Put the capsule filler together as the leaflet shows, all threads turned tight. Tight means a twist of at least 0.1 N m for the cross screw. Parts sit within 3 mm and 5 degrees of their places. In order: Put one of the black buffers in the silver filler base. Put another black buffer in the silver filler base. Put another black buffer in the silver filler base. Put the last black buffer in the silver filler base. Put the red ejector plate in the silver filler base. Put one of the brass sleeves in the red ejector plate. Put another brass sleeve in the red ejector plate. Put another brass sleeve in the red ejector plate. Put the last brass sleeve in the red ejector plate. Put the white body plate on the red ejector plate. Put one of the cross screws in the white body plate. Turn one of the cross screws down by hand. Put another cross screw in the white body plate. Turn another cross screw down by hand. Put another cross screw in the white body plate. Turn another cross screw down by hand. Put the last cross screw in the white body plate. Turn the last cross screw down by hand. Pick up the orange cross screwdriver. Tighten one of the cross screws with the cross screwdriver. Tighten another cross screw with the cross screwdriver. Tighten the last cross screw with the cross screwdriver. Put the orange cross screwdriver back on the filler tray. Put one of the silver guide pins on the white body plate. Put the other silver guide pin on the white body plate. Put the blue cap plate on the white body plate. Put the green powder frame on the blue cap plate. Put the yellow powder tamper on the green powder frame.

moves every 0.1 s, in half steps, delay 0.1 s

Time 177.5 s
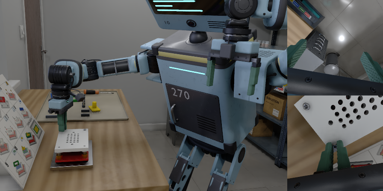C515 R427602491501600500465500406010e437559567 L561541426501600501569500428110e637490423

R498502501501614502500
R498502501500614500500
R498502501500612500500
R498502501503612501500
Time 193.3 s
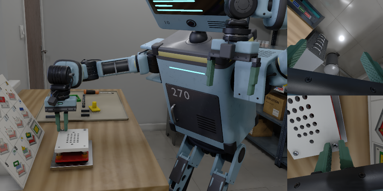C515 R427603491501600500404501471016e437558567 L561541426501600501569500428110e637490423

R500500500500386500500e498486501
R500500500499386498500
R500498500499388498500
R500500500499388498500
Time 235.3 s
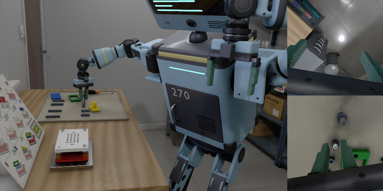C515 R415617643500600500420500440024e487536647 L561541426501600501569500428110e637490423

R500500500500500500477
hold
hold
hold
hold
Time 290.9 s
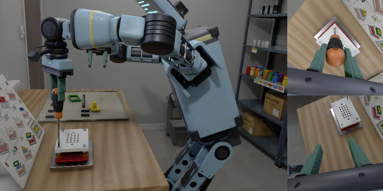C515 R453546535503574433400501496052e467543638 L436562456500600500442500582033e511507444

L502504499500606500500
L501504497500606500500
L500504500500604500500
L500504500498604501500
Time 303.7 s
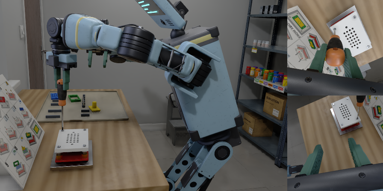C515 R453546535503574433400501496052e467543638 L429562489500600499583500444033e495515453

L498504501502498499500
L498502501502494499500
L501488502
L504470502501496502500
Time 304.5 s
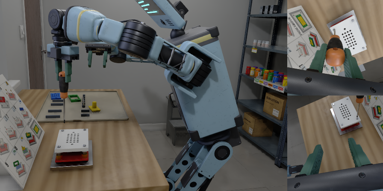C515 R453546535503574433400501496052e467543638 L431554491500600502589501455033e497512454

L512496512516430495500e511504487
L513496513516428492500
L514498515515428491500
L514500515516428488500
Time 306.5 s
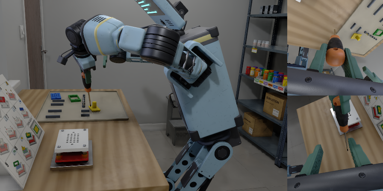C515 R453546535503574433400501496052e467543638 L448557509499583556435457563033e514515439

L517504516515442456500
L517506516515444456500
L517504516515448456500e514508489
R499502498 L516504514513452457500e513508490
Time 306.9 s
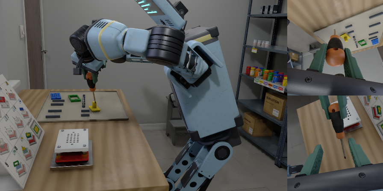C515 R453546535503574433400501496052e467543638 L452558513499576565405478524033e517515437

R501512490 L512504512510464466500e509508492
R501526478 L509504506507476477500e509502495
R502542461 L504500502504488488500e505500497
R504556449
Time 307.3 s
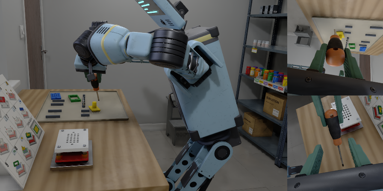C515 R453550532503574433400501496052e467545635 L454559515499572570400500500033e519516436

R503562447 L500500500
R501554452
R500540462
R502530473500500500463
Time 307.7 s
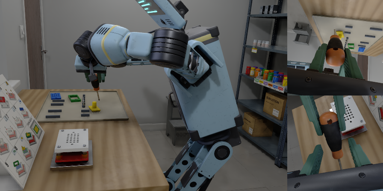C515 R453562521503574433400501496052e468550627 L454559515500572570400500499033e519516436

R501516486
hold
hold
hold
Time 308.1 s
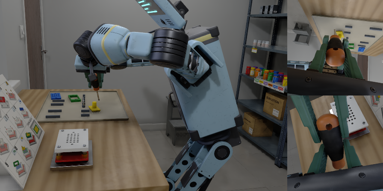C515 R454565518503574433400501496032e468551626 L454559515499572570400500499033e519516436

hold
L501502502500500500523
hold
L500500500
hold
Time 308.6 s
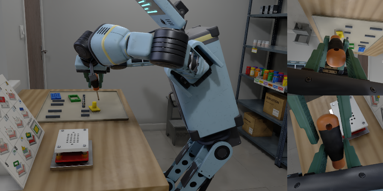C515 R453565519503574433400501497032e468551626 L454559516499572570400500499055e519516436

hold
hold
L501494495
L501482483
L501466467
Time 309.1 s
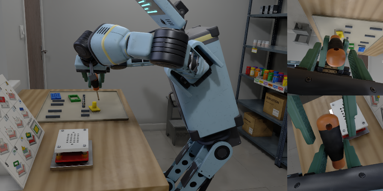C515 R453565519503574433400501496032e468551626 L454558515499572570400500499056e519516436

L500452453
L502458457497500499500
L507480477493500500500
R500494507500502500500 L514498496484500500500
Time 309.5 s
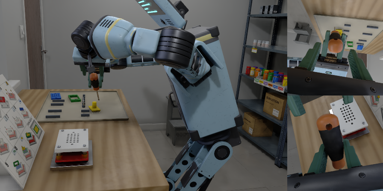C515 R454565518503574433400501496032e468551626 L455549506499572569400500499056e523515434

R496484516500504500500 L520506502474500499500
R492486540502508496500 L524504502467500499500
R484504570504516491500 L526506501462500500500e499464517
R478518595504524488500 L528506499462500500500e497466518
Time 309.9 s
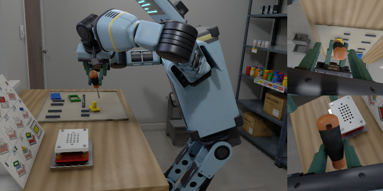C515 R452563524501575434400503501032e468551633 L459550506499585553400500499056e524508437

R477526605503526486500 L529504501462500500500e497462523
R477526608504524488500 L531502500462500500500e498456527
R478530610506524487500 L529504498462500500500e494456529
R478526610508526486500 L527502498462500500500e494454532
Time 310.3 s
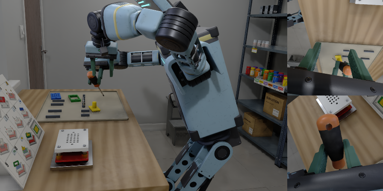C515 R447568547496577436403512520032e471556653 L465551506499596527400500499056e523500442

R478528610508526486500 L527504498464500499500
R478528610509524488500 L522504498471500499500
R477528608509524488500 L516500500479500501500
R477528608509526488500 L511500498488500500500
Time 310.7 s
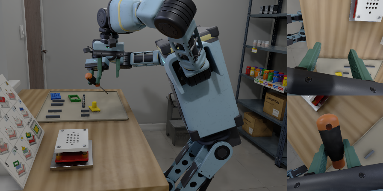C515 R443574571492581441410519539032e478558671 L470551506500600504400500499056e523492448

R478528610512526488500 L504500500495500499500
R478528610512524488500
R476528611512524488500
R477528612512524488500
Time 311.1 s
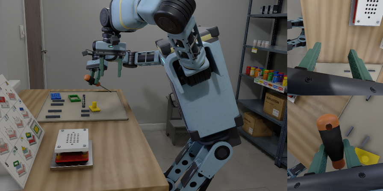C515 R438579592489585448419523555032e484558681 L471551506500600500400500499056e522491449

R479528611512524488500
R479528611514524489500
R479528611514524489500
R479530611514522489500e531488532
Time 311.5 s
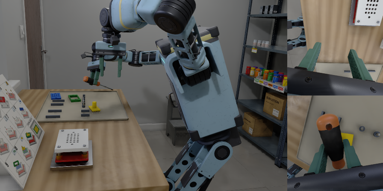C515 R433586619488591459435524572032e495557693 L471551506500600500400500499056e522491449

R479530611514522489500e526486527
R479526611517522490500
R479526611517522490500
R479526611517522490500
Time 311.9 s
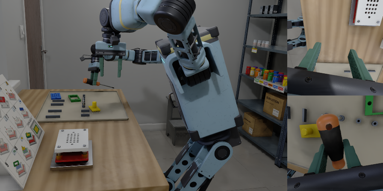C515 R429592643490595471450520584032e500554698 L471551506500600500400500499056e522491449

R480528613517522490500
R479528611518522491500
R480528613520522490500
R480526610520520490500
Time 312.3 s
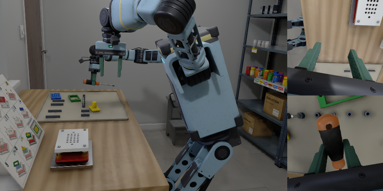C515 R425598664493598483463514592032e501554699 L471551506500600500400500499056e522491449

R481526607520520490500
R482532590516516492500
R487544564513512494500
R494554536508506498500
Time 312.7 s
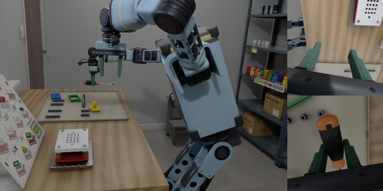C515 R421604687499600496478504597032e498554697 L471551506500600500400500499056e522491449

R497560514
R499558503
R499548498
R501532497
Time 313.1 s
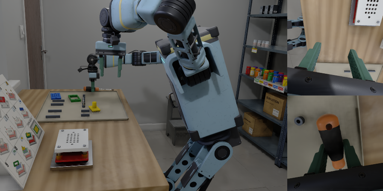C515 R420616692501600500481501598032e497558695 L471551506500600500400500499056e522491449

R501514497
hold
R500504500
hold
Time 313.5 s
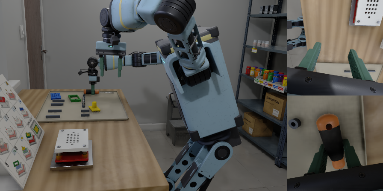C515 R420620692500600500481500598032e497560695 L471551506500600500400500499056e522491449

R500504500499500498514
hold
hold
hold
R502496503
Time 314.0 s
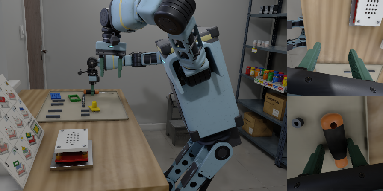C515 R420620691500600500480500598045e497560695 L471551505500600500400500499056e522491449

R500480504
R498452501
R498422497
R500420477500500500497
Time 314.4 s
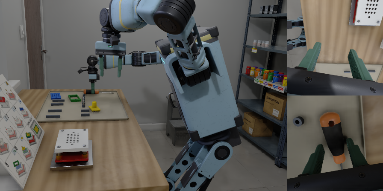C515 R420616692501600500481501598046e497558695 L471551506500600500400500499056e522491449

R501440441e495474499
R500468411500500500496
R499486395
R501500390500500500497
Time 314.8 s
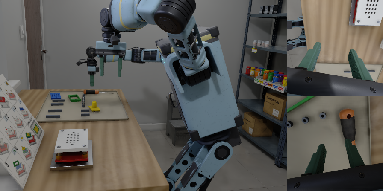C515 R420602678500600500481500598039e495553694 L471551506500600500400500499056e522491449

R501502390
R501502390499500498496
R501502390
R501502390500500500496
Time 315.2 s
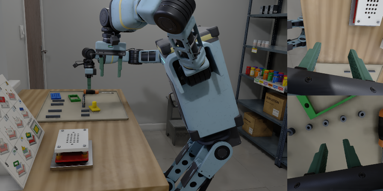C515 R420602654501600500481500598032e488555687 L471551506500600500400500499056e522491449

R501502390
R500502392500500500497
R500502400
R500502416
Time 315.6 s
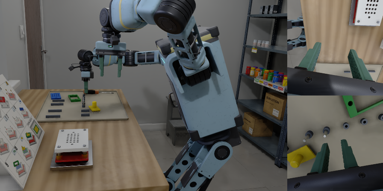C515 R420603631500600500481500598025e480557675 L471551506500600500400500499056e522491449

R500500439
R500500465
hold
hold
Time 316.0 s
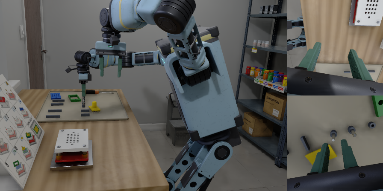C515 R420603619500600500481500598025e477557670 L471551506500600500400500499056e522491449

R500500500
hold
R499508498
R499522498
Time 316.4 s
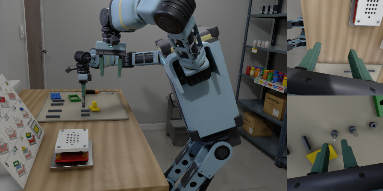C515 R420603619500600500481500598025e477558670 L471551506500600500400500499056e522491449

R499536498
R500548500
R500544500
R500528500
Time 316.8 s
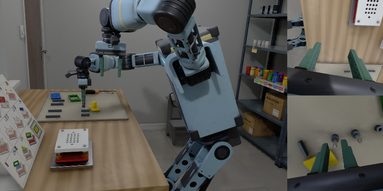C515 R420612619501600500481500598025e478562669 L471551506500600500400500499056e522491449

R500512500
R500506500
hold
hold
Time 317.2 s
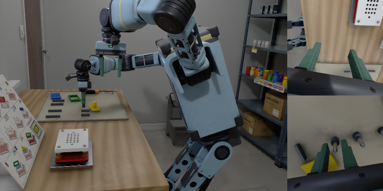C515 R420614619501600500481500598025e478562669 L471551506500600500400500499056e522491449

R500498500500500500475
hold
hold
hold
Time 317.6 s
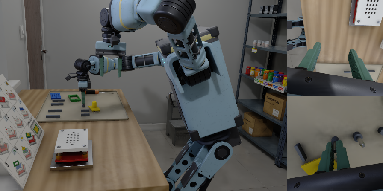C515 R420614619501600500481500598007e478562669 L471551506500600500400500499056e522491449

hold
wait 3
R500486500
R500468500
R500440500
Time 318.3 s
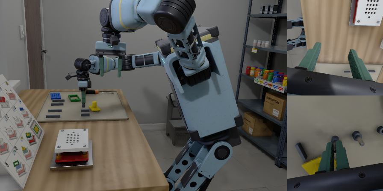C515 R420611619500600500481500598007e478561669 L471551506500600500400500499056e522491449

R496424498
R477422481
R457436463
R439458450
